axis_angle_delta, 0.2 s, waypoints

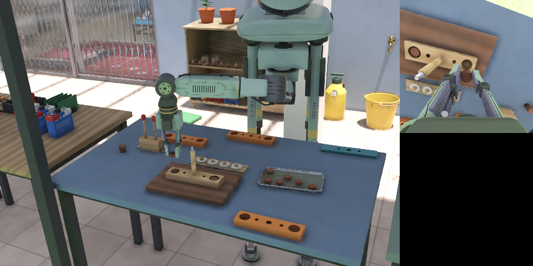R 663 -364 132, -1 1 -100, 2 -100 -1, 24. Base. Camera 1984 62 826, -88 -22 -42, -21 98 -6

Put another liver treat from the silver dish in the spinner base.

position: 0.0 -0.1 -3.7; rotation: -0.86 -0.51 -0.04 0.4; gripper: 2.2
base: 0.0 0.0 0.0
